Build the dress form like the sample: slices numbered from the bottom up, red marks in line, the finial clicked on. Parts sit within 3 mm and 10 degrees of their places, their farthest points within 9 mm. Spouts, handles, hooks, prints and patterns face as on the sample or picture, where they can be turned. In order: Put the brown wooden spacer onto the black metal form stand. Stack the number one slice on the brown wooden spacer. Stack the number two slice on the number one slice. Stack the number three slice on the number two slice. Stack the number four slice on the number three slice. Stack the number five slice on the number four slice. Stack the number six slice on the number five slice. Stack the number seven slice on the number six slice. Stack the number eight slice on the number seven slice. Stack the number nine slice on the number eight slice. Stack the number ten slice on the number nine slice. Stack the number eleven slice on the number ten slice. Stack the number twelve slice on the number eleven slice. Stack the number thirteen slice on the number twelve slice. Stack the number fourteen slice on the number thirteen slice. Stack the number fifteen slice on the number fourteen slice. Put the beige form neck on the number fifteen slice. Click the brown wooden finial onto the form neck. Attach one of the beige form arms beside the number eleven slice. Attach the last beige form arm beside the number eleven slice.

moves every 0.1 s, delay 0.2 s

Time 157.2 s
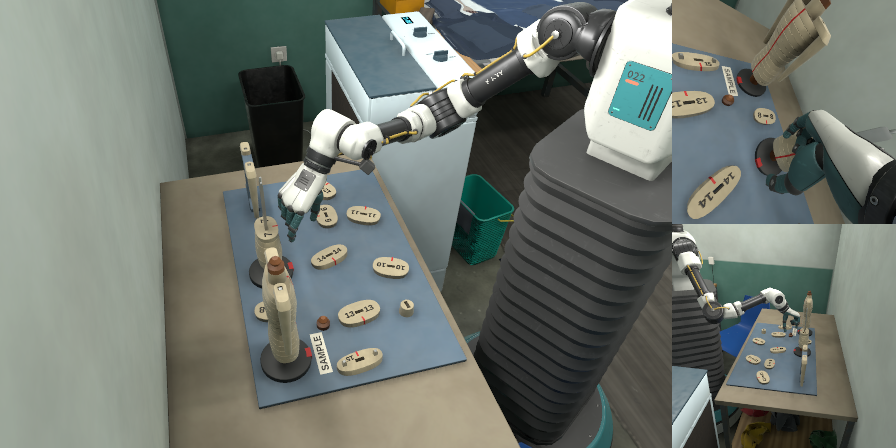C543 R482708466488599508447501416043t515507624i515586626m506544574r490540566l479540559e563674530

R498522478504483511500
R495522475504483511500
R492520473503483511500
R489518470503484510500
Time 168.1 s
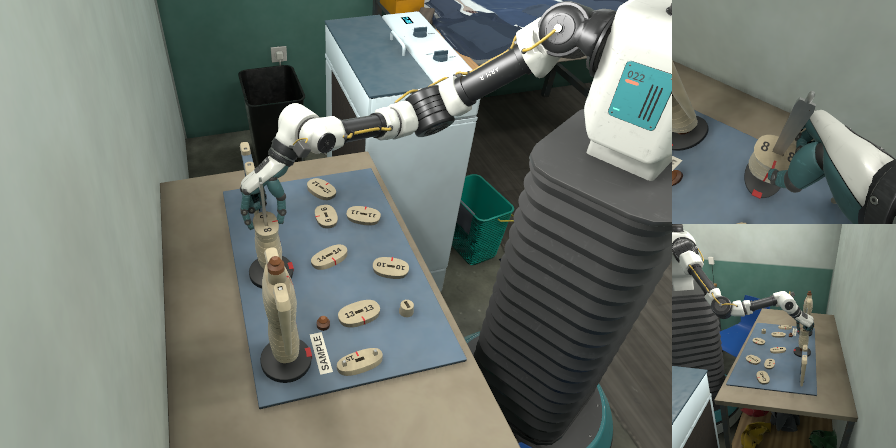C543 R461704468509594467404500473032t516515624i515578626m506545562r490543556l478542551e554669523

R504491523501511500500t500495500i500506500m500500501r500499501l500500501
R508498522501515500500t500483500i500517500m500499505r500498504l501498503
R511503519501517500500t500482500i500519500m500499506r500499503l501497504
R514508516501518500500m500500506r500499506l500499504
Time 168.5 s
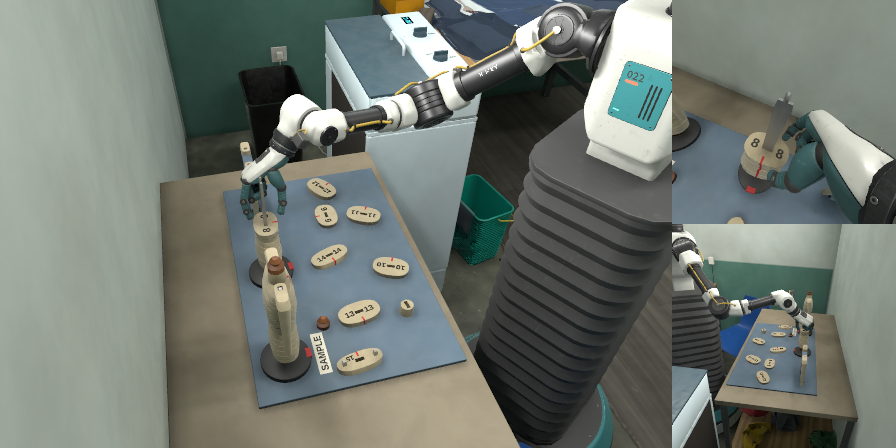C543 R461701474507594467402500480037t515512625i515582626m506545563r490543556l478542551e555667529

R514510515501519500500m500500506r500499505l500499502
R515511515501519500500m500500505r500500504l500500502
R516511516501519500500m500500504r500500502
R518512517501520500500i500499500m500500502r500500502l501500502
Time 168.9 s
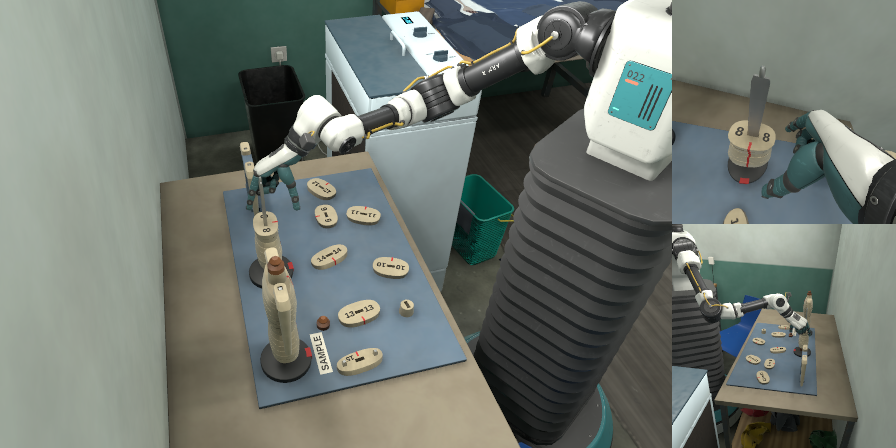C543 R465703481499595468400500504064t515494625i515600625m506544570r490541562l478540556e560669537

R518512517501520500500
R519512518500520500500l500500502
R519512518500520500500l500500502
R519512518500520500500
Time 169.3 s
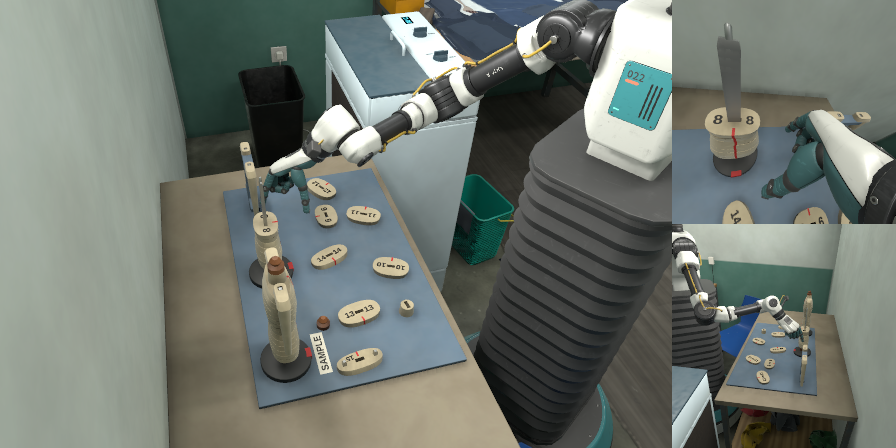C543 R470708487491595470404500527063t515494625i515600626m506544574r490541565l478539557e566671541

R519513517500520500500
R519514518500520500500
R519513517500520500500
R519513517500520500500
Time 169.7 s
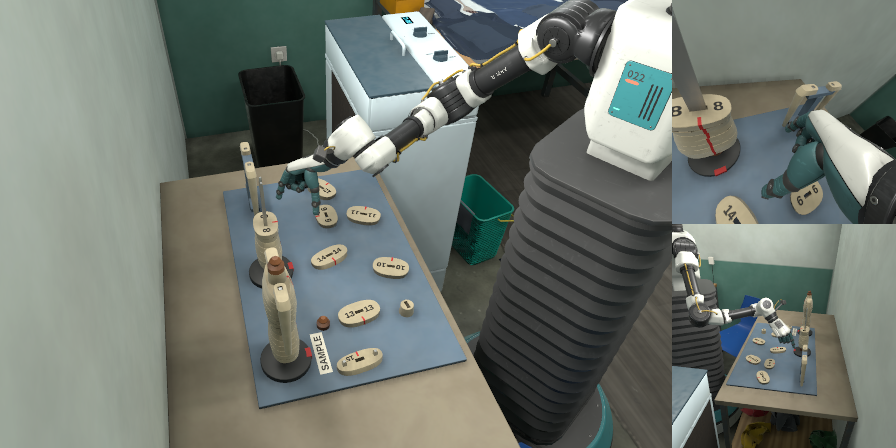C543 R478714496482595474417500556063t515494624i515599625m506544574r490541566l478539560e572674544

R520512517500520500500
R520512517500520500500
R520511516500520501500
R520512517500520501500
